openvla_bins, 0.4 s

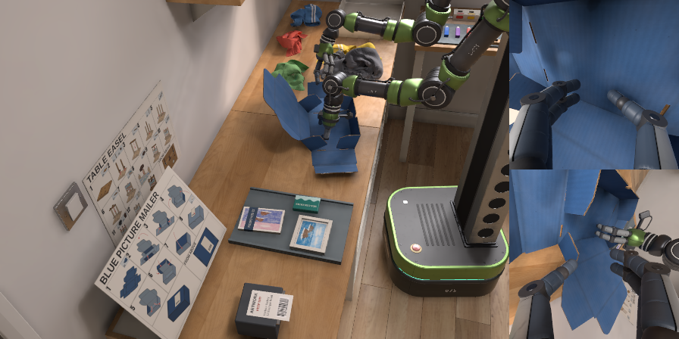R 267 -361 1888, -13 98 -16, 34 -11 -93, 47, tips 0 -33 146, 12 31 147, -12 31 147. L 266 -156 1835, -5 33 94, -4 94 -33, 39, tips 0 28 145, 12 -28 147, -12 -28 147. Base. Camera 1221, -10 -71 -70

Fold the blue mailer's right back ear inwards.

122 130 127 180 138 120 58 128 135 126 128 124 127 128 124 127 128 128 128 128 128 128 133 128 128 128 128 128 128 128 128 128 128 128 128
